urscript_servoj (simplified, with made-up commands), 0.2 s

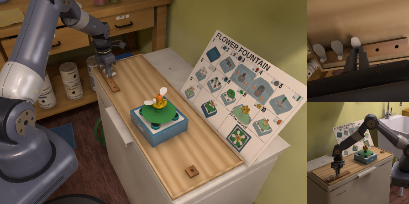R joints -17 60 67 -2 50 41, 601 154 39, 6 -2 -100, -39 -92 -1, 8. Torso joints 508. Base. Camera -121 -560 746, 63 40 -67, 54 -84 0
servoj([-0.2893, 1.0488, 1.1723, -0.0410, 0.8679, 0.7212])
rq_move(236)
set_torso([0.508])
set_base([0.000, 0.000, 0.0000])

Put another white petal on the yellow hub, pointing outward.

servoj([-0.2897, 1.0412, 1.1730, -0.0407, 0.8749, 0.7211])
rq_move(240)
set_base([0.000, 0.000, 0.0001])
